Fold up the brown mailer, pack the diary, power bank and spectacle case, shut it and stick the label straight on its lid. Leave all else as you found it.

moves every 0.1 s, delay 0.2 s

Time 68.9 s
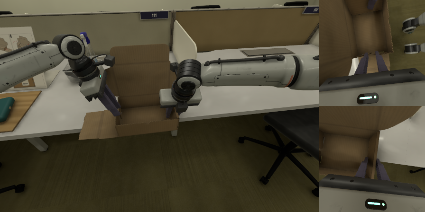C544 R516617352494594535599501515031e590538307 L461606348527596505515501401028e402545282

R512501502499501499490
R508501502500501499490
R505502501500500498490
R502502501500500498490
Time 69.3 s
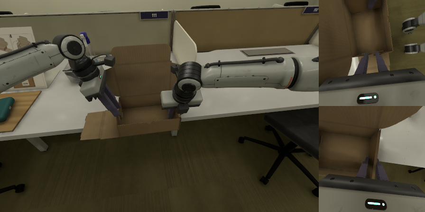C544 R518617352493594534599502515023e593538306 L462606348527596505514501401028e402545282

R501502501499500498490
R500502501499500498490
hold
hold
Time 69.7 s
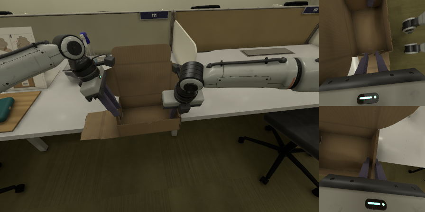C544 R518617352493594534599502515017e593538306 L461606348527596505514501401028e402545282

R500502500500500498500
hold
R499502500500500499510
R497501500500500499504
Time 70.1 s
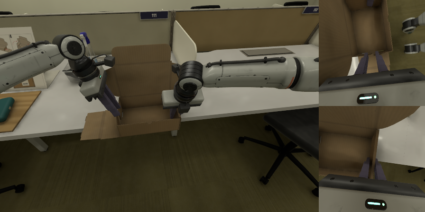C544 R518617352494594534599501515017e592538306 L461606348527596505514501401028e402545282

R495501500500500499519
R493501500
R492503500
R494508500
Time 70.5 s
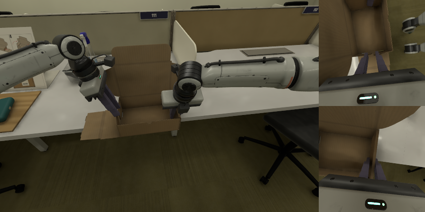C544 R518617352494594534599501515023e591538306 L461606348527596505514501401028e402545282

R495511500500500500506
R499510500
R505505502500500500492
R508499503
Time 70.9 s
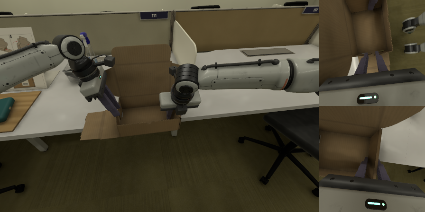C544 R517619351495594534599500515034e591540307 L462606348527596505514501401028e402545282

R506498502500501499490
R504499502500501499483
R500500501
R496500501
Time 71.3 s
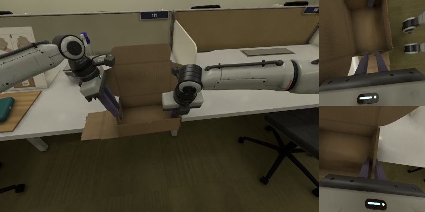C544 R520619352495594534599500514010e593540306 L461606348527596505515501401028e402545282

R495499501
hold
R495500501499500501495
R495500501499500501495
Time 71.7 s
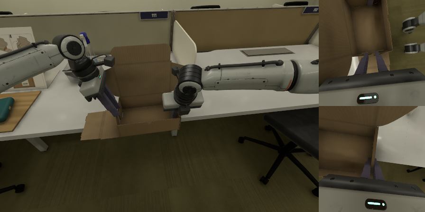C544 R520619352495594534599500515009e592540306 L461606348527596505515501401028e402545282

R495500500500500501503
hold
R495497501
R495492501
R497488501e499490500
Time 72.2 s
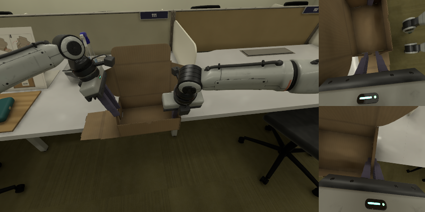C544 R519618352495594534599500515013e592539306 L461606348527596505514501401028e402545282

R497487501e499489500
R497489500e499493500
Re500499500
hold
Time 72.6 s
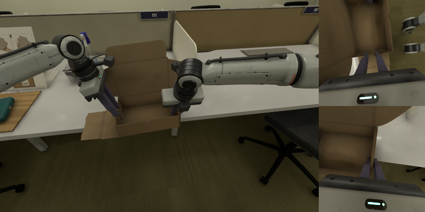C544 R519614352495594534599499515014e592536306 L461607348527596505515501401028e402545282

hold
R499500501
R499500501499500501495
hold
hold
